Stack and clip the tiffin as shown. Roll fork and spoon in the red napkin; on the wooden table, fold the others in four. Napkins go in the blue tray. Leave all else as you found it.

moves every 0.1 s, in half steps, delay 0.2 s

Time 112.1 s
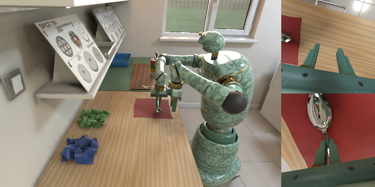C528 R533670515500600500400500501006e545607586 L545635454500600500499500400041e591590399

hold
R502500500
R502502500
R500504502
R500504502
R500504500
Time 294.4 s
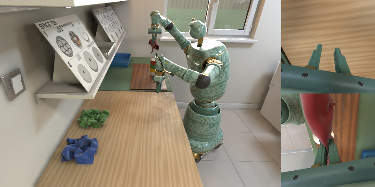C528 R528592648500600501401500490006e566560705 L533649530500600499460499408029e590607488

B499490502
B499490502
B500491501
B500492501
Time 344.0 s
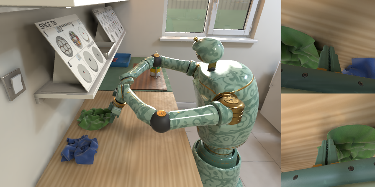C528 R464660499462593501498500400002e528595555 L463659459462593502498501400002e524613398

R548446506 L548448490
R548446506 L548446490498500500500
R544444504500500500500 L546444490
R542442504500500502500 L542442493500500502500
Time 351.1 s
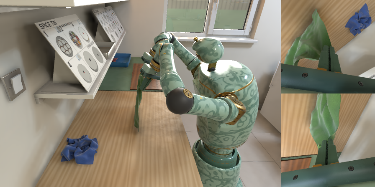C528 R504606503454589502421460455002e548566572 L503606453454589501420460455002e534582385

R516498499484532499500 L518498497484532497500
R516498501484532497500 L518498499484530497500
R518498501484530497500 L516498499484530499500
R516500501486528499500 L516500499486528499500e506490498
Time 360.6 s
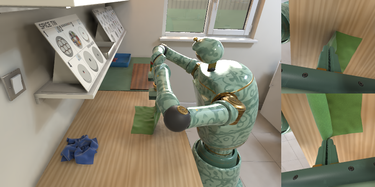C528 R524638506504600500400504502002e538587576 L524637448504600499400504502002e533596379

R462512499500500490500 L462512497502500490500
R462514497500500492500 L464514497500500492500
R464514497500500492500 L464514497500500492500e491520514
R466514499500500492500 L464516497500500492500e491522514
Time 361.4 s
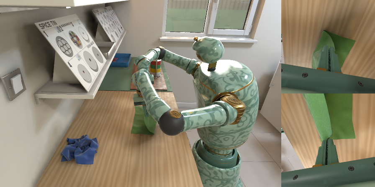C528 R510644505518598500402518502002e534590569 L509643447518598500402518502002e529604383

R470524499500500492500 L470524497500500492500
R470526499500500492500 L470526497500500492500
R472526499500500492500 L472526499500500492500
R474528499500500492500 L474528497500500492500
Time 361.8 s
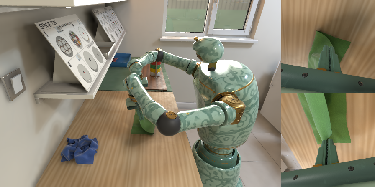C528 R502651504525597500403525502002e531593564 L501650446525597499403525502002e527607387

R476530499500500494500 L476530497500500492500
R476532499500500494500 L478532499500500492500
R478534499500500494500 L478534499500500494500
R480534499498500494500 L480536499500500494500
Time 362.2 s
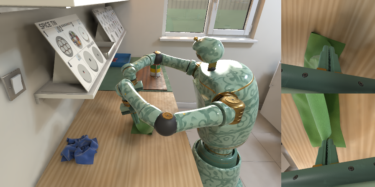C528 R497657504531595500405531502002e528597559 L496656446532595499405532502002e526611391

R484536499500500494500 L484536499500500494500
R486536501500500494500 L486536499500500494500
R488534500500500494500 L490534498500500496500
R492528500 L492528498500500496500
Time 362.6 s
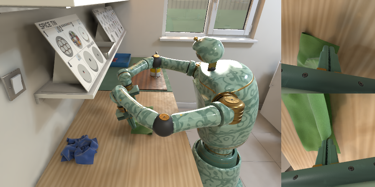C528 R493665504536593499407536501002e526602554 L492664445536593499407536502002e525616396

R496520500500500498500 L496520500
R498512500 L498512500
R500506500
hold
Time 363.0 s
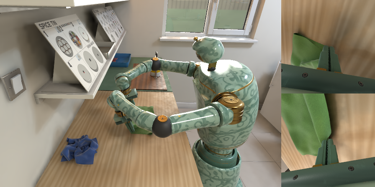C528 R492669504537593499407537502002e526605551 L491668445537593499407537502002e524619397

hold
R500498500500500500508
hold
R502500500500500500507
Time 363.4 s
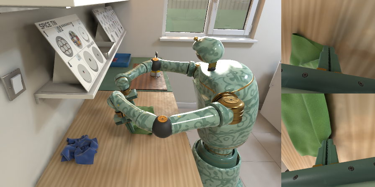C528 R492670504537593499407537502010e526605551 L491668445537593499407537502002e524619397

hold
R502500500500500500493
R500498500
R498494500500500500511
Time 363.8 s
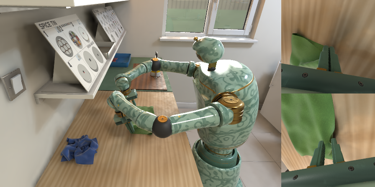C528 R492670504537593499407537502009e526605551 L491668445537593499407537502002e524619397

R496490502 L502500500
R496486504500500502514
R494480506500500504500
R494476508500500508500
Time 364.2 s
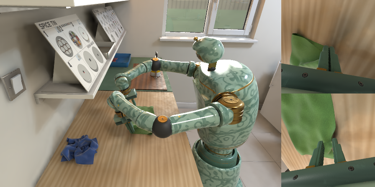C528 R491668504537593499407537502025e526604551 L491669445537593499407537502002e524620397

R494470512500500512500
R497468514501500514503
R501468518501500518500
R507468520501500522500
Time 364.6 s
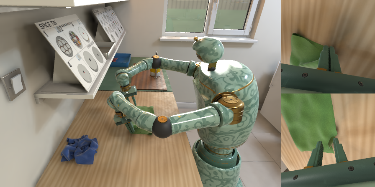C528 R490662507528596499404528502028e527600555 L491669445537593499407537502002e524620397

R509470520501500524500
R511474518501500522500
R508480514501500516500
R506486510500500510503
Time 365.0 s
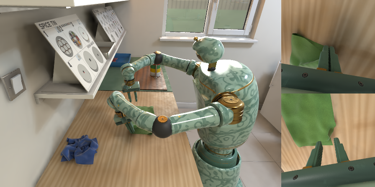C528 R491656511512599499401512502028e531596566 L491669445537593499407537502002e524620397

hold
hold
hold
hold
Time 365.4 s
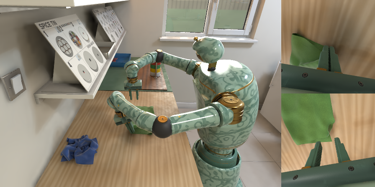C528 R491655512509600500400509502031e532595568 L491669445537593499407537502002e524620397

hold
R502502500
R500504498 L500498500500500500510
R500510496 L500498500500500500507
R500514496 L502498500500500500510
R500520494
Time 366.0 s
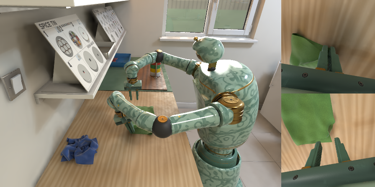C528 R491657511509600500400509502031e532596568 L491669445537593499407537502007e524619398

R500522494 L500498500500500500505
R500522494 L500498498
R500524494 L500494498500500500504
R500526494 L498492496
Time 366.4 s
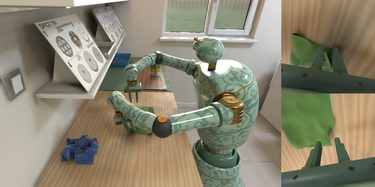C528 R491662510509600500400509502031e531598567 L491668445537593499407537502024e524619397

R500526496 L496488496500500502503
R500524496 L496484494500500504500
R502520496 L494478494500500508500e502496490
R502516498 L492474494501500514500
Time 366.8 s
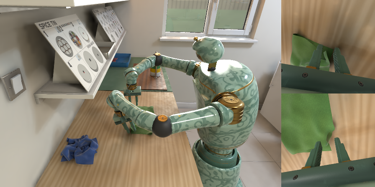C528 R491667509509600500400509502031e530602566 L490666444536593499407536502027e524618397

R502514500 L492470494501500518500
R500510500 L494468496501500520500
R500506500 L496470500501500522503
R502504500 L498478500501498522500
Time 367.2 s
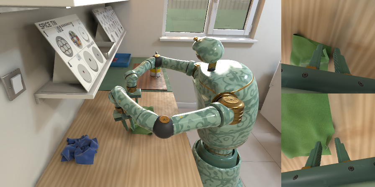C528 R491670509509600500400509502031e530604566 L488660443525597499403525502027e525616393

R502502500 L500482502501500520500
L500486502501500514500
R500500500 L500490502500500508500
L502494500500500504500
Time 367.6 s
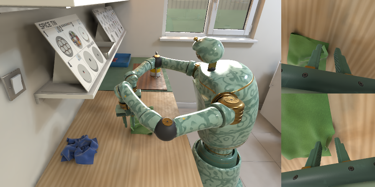C528 R491671509509600500400509502031e530604566 L488656443510599500401510502030e527616389

L502498500
R502498500
hold
hold
L502500500504500500500
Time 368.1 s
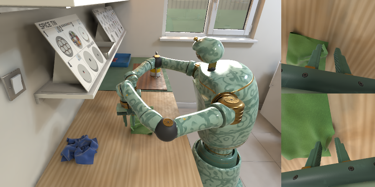C528 R491671509509600500400509502031e530604566 L488656443509600500400509502030e527615388

L504504500508500500500
L504508500516500497500
L504512502524500495503
L506516502530500495500
L508516502534502495500
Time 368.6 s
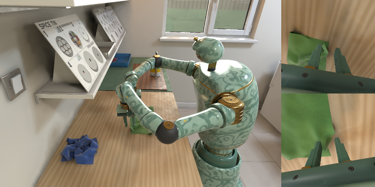C528 R491671509509600500400509502031e530604566 L488658444511599511401511503033e529620385

L508518504536502495500
L506520508536500495500
L506522510534500495500e524556487
L506522514532502495500
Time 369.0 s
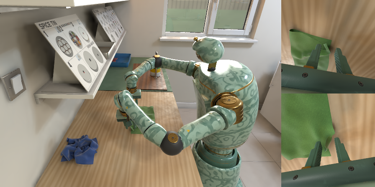C528 R491671509509600500400509502031e530604566 L490662445515593535401513507033e534630379

L507522516526502495500
L505520516518500497500
L504516514510500498500
L502512510
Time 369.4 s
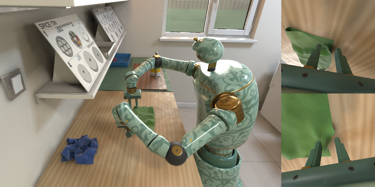C528 R491671509509600500400509502031e530604566 L491666447518584551402514511033e538639379

L502506508
L502504504
hold
hold
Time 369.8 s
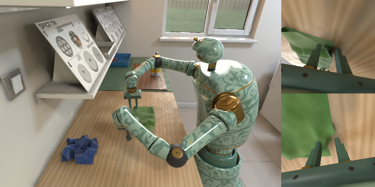C528 R491671509509600500400509502031e530604566 L491669449518583553402515511033e538641380

hold
R502498500502500502495 L502500502500500500493
hold
R502498500500500500500
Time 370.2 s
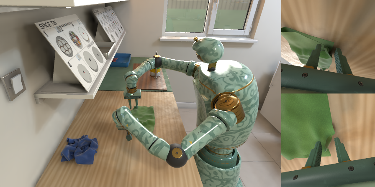C528 R491671509509600500400509502026e530604566 L491669449518583553402515511031e538641380

hold
R500500500500502500494 L500498500500500500494
hold
R502498500500500500494 L502500500500500500495
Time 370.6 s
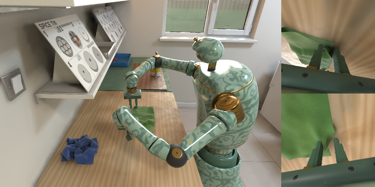C528 R491671509509600500400509502020e530604566 L491669450519583553402515511020e538641380

R502498500
L502500502500500500497
hold
hold
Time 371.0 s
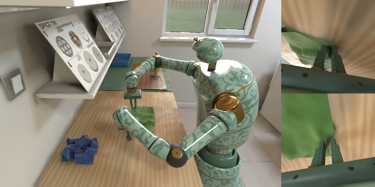C528 R491671509509600500400509502014e530604566 L491669450519583553402515511012e538641380

hold
R502498500500500500495 L500498500500500500497
hold
hold
L502500500
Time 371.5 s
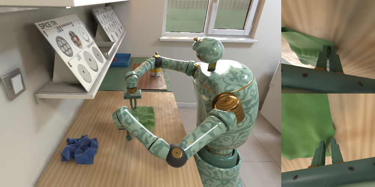C528 R491671509509600500400509502007e530604566 L491669450519583553402515511007e538641380

hold
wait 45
R502498500500500500495 L502498500500500502495
R502498498
L500500500
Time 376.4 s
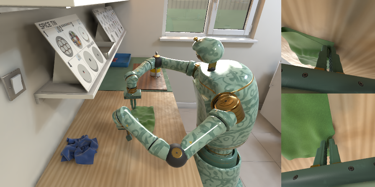C528 R491671509509600500400509502007e530604566 L491670450519583553402515511005e538641380

hold
hold
hold
L502498502
